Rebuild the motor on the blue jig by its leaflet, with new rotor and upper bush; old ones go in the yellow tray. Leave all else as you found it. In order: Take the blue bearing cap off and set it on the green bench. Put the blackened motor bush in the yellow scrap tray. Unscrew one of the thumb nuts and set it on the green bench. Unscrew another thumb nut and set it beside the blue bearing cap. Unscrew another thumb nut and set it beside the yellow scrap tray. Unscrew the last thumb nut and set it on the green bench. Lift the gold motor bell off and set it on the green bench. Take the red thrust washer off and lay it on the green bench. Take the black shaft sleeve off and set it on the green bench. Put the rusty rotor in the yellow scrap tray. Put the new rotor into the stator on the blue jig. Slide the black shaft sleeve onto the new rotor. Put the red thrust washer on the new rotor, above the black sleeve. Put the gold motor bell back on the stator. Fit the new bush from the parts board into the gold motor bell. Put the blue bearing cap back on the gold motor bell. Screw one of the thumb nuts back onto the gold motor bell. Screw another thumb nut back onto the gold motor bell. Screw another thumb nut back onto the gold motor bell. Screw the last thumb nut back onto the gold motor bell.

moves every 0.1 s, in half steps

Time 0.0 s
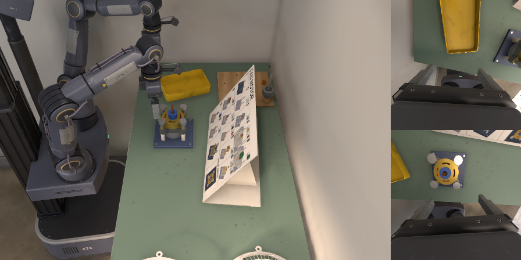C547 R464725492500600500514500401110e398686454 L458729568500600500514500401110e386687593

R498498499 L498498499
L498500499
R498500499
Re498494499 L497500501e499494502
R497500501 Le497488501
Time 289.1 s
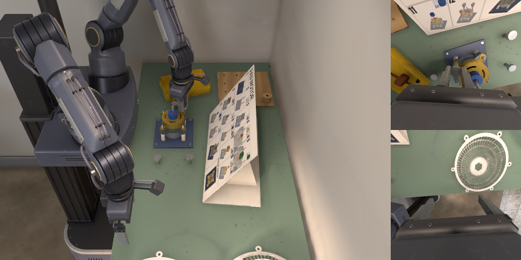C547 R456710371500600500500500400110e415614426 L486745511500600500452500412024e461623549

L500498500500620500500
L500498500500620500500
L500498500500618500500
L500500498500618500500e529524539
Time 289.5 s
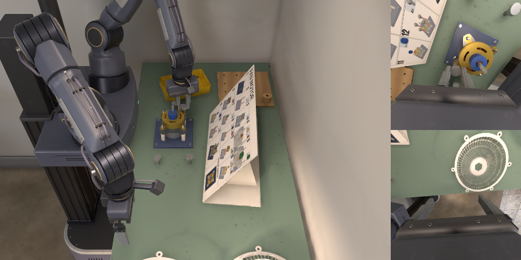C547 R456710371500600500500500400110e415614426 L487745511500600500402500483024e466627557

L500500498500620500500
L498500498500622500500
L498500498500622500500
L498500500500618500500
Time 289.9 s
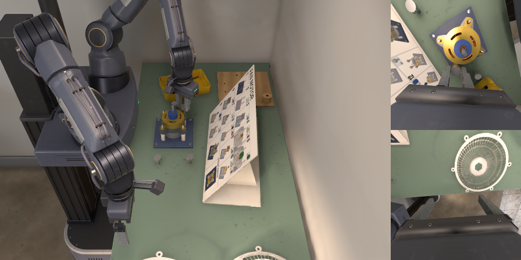C547 R456710371500600500500500400110e415614426 L487745511500600500426500567024e471632564

L498500500500620500500
L496500499500618502500
L496500499500618502500
L496500499500618500500
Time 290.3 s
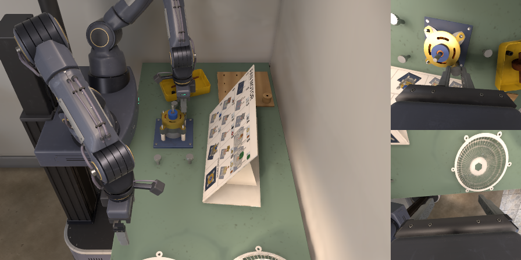C547 R456710371500600500500500400110e415614426 L487745511500600500505500600024e475637570

L496500501500622500500
L496500501500620500500
L498500502500612500500
L498500502500582500500
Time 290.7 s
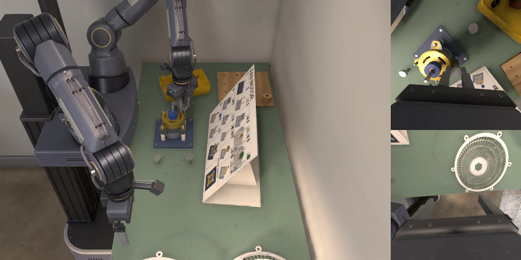C547 R456710371500600500500500400110e415614426 L487745511500600500577500564024e479643575

L498500502500548500500
L498500502500522500500
L498500502500510500500
hold
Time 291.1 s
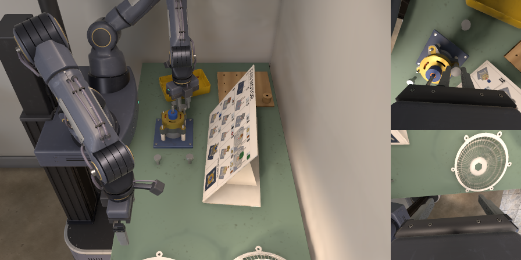C547 R456710371500600500500500400110e415614426 L487745511500600500585500552024e480644576

hold
hold
L498500502500502500511
hold
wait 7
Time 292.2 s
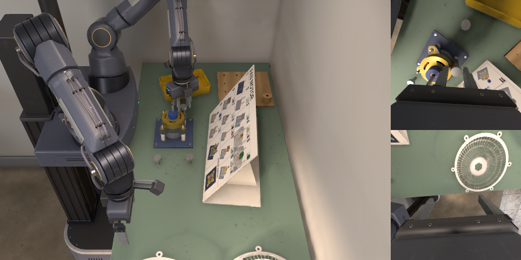C547 R456710371500600500500500400110e415614426 L487746511500600500586500552035e480644576

L500498502
hold
hold
hold
L498484502500496500500
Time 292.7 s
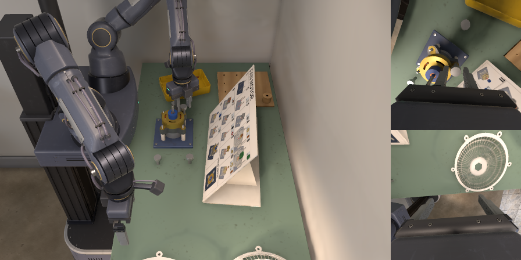C547 R456710371500600500500500400110e415614426 L487745511500600500586500552035e480644576

L498468502500488500500
L501452496500470500500e482478509
L506444489500450500500
L515458475500426500500
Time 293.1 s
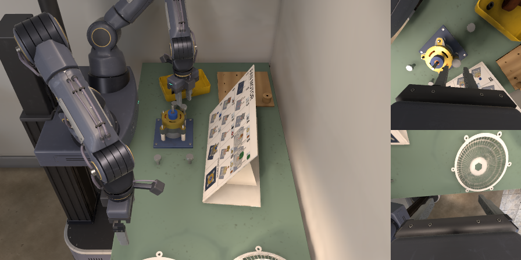C547 R456710371500600500500500400110e415614426 L488735509500600500567500574035e476639577

L523478460500408500500
L527498450500400500500
L527510448500398500500
L525518448500396500500
